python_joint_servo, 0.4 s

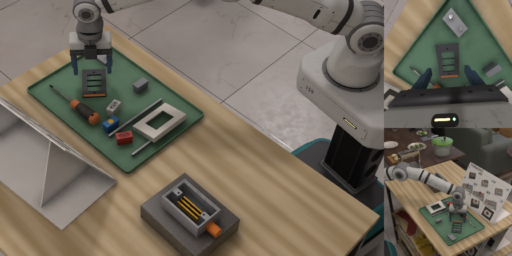R joints 37 64 48 0 68 -96, 643 -443 65, 0 0 -100, -86 51 0, 82. Torso joints 483. Camera 1292 722 1320, -44 -49 -75, -79 61 6
arm.servo_j([0.648, 1.117, 0.845, -0.003, 1.181, -1.678])
arm.gripper.move(0.082)
torso.move(0.483)

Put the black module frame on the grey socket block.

arm.servo_j([0.649, 1.128, 0.857, -0.008, 1.159, -1.677])
